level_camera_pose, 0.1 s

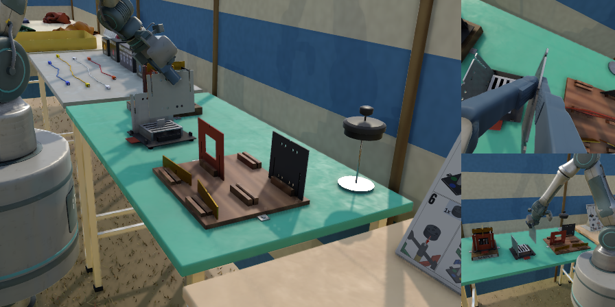R -158 308 1367, 58 76 29, 51 -6 -86, 3. Camera 1369, 1 37 93, 100 -3 0
R460577592558576529551494414003

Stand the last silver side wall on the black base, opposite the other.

R457587599556576532556493417000
